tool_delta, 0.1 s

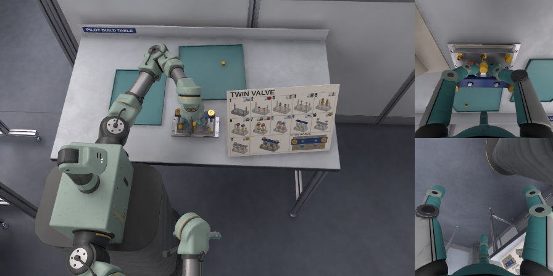R -60 1251 239, 0 100 0, 6 0 100, 142, tips 0 -82 147, 71 41 147, -71 41 147. L -80 1330 758, 1 99 14, -89 7 -45, 83, tips 0 17 146, 16 -10 147, -97 -56 127. Base. Camera 1436, -2 89 45, 100 2 0

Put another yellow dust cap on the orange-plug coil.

R501501499500500500500 L504503516500501501499t500500500i500500500m499499500 B500500500
